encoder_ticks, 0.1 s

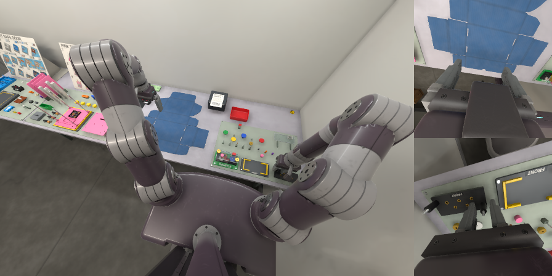R joints 24 24 33 118 4 6 -24, 311 -299 33, 0 1 -100, 7 100 1, 32. L joints 33 27 6 95 0 53 -33, 417 417 213, 0 0 -100, 0 -100 0, 94. Torso joints 698. Base. Camera 7 17 753, 48 12 -87, 24 -97 0
2323,2316,2418,3396,2090,2113,1774,32,2419,2352,2116,3126,2048,2646,1676,94,698,0,0,2048

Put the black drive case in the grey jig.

2323,2316,2417,3397,2085,2114,1779,0,2419,2352,2116,3126,2048,2646,1677,94,698,0,0,2048
